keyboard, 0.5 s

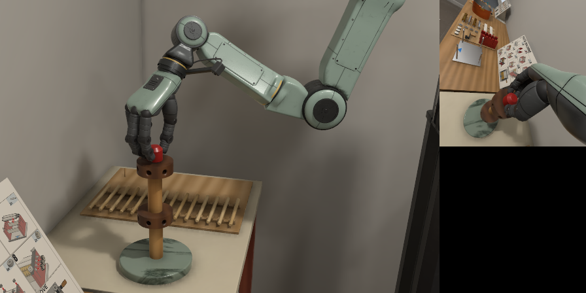R -125 421 1050, 1 100 0, -66 1 -75, 26, tips 19 33 148, 30 78 150, 8 78 150, -13 48 74. Camera 712, 1 36 93, 100 -3 0

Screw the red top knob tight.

> s1 e41 x15 thumb 0 3 -1 index 0 -3 -1 middle 1 -1 -1 ring 0 2 -6
